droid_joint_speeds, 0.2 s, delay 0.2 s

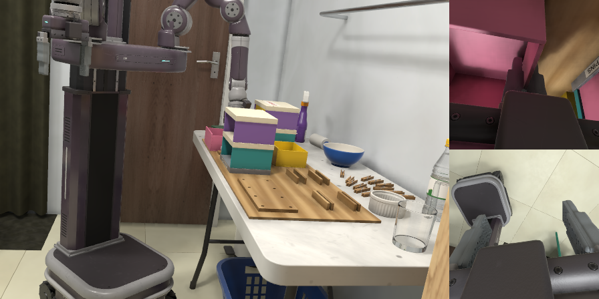R joints 38 14 27 102 0 37 -38, 344 -408 1021, 0 0 -100, 0 -100 0, 94. L joints 38 24 85 67 95 19 10, 323 303 773, 28 -20 -94, 61 79 0, 7. Torso joints 768. Base. Camera 1343 -950 1124, -63 74 -23, 74 67 11

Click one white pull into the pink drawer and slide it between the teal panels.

[-0.21, -0.14, 0.10, 0.21, 0.00, -0.17, 0.35, 0.36, -0.01, -0.31, -0.13, 0.40, -0.11, 0.00, 0.13, 1.00, 0.000, 0.000, 0.000, 0.00]
